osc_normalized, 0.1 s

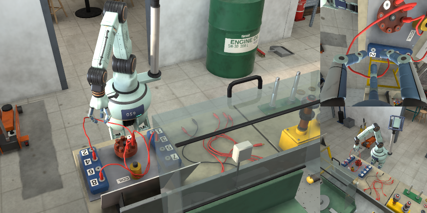R 319 -237 246, -2 -7 -100, 93 -37 1, 36, tips 0 -26 146, 22 13 146, -22 13 146. Base. Camera 1617 -423 1280, -74 29 -60, 38 92 -3

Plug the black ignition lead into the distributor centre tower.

[-0.026, 0.079, -0.030, 0.024, -0.009, 0.017, 0.50, 0.000, 0.000, 0.000, 0.000, 0.000, 0.000, 0.000, 0.000, 0.000, 0.000, 0.000, 0.000]
